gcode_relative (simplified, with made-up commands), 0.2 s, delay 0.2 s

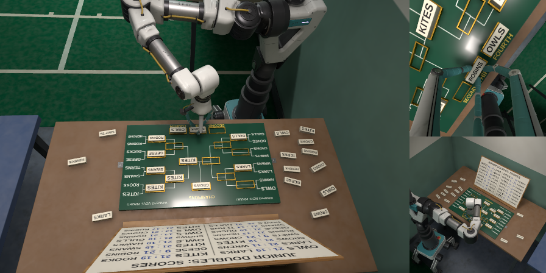R 286 -421 830, 1 -3 -100, -99 16 -2, 27, tips 0 -22 200, 16 10 200, -15 9 198. Base. Camera 825 -595 1743, -47 18 -87, 24 97 8

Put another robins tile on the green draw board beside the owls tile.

G91 G1 X0.0 Y0.0 Z0.0 A0.0 B0.0 C0.0 S26.3
M100 (thumb) 0.0 -8.7 2.4
M100 (index) 2.9 5.9 1.8
M100 (middle) -0.8 4.9 0.9
